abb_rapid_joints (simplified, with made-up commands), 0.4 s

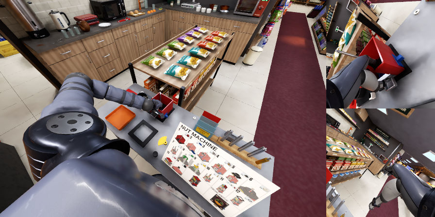R joints -2 54 41 126 85 -67 -8, 460 -370 476, 52 24 -82, 74 35 57, 96, tips 15 -12 123, 21 106 124, 4 106 125, -13 107 122, -28 104 102. L joints 58 67 -101 105 14 -48 74, 481 373 74, 1 23 -97, -100 2 0, 24, tips 15 -27 124, 23 -66 126, 6 -66 125, -10 -41 63, -22 -40 56. Torso joints 792. Base. Head 36 52. Camera 111 44 736, 50 36 -79, 58 -81 0
T_ROB_R: MoveAbsJ [-1.7,53.8,40.6,125.6,85.0,-67.5,-8.1], v10, fine, tool0;
T_ROB_R: g_MoveTo 96.0;
T_ROB_R: Set_thumb [15.0,-12.1,123.1];
T_ROB_R: Set_index [21.1,105.7,124.2];
T_ROB_R: Set_middle [4.0,106.4,125.3];
T_ROB_R: Set_ring [-12.5,106.7,121.6];
T_ROB_R: Set_little [-28.1,104.4,102.2];
T_ROB_L: MoveAbsJ [57.7,66.6,-100.9,105.1,13.8,-48.3,74.0], v10, fine, tool0;
T_ROB_L: g_MoveTo 24.3;
T_ROB_L: Set_thumb [14.5,-26.9,124.4];
T_ROB_L: Set_index [23.4,-66.0,125.5];
T_ROB_L: Set_middle [6.1,-66.5,125.2];
T_ROB_L: Set_ring [-10.2,-41.1,63.0];
T_ROB_L: Set_little [-22.1,-40.5,55.8];
Set_torso [791.7];
Set_base [0.0,0.0,0.0];
Set_head [35.8,52.1];

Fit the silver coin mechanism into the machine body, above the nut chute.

T_ROB_R: Set_thumb [14.9,-12.0,123.1];
T_ROB_R: Set_index [21.1,105.6,124.3];
T_ROB_R: Set_middle [3.9,106.3,125.3];
T_ROB_R: Set_ring [-12.6,106.7,121.6];
T_ROB_R: Set_little [-28.2,104.3,102.2];
T_ROB_L: MoveAbsJ [64.5,73.2,-97.5,114.9,24.2,-53.8,64.6], v200, fine, tool0;
T_ROB_L: g_MoveTo 24.5;
T_ROB_L: Set_thumb [14.6,-27.6,124.4];
T_ROB_L: Set_index [23.4,-66.5,125.5];
T_ROB_L: Set_middle [6.1,-66.4,125.1];
T_ROB_L: Set_ring [-10.2,-40.5,65.5];
T_ROB_L: Set_little [-22.1,-40.5,57.4];
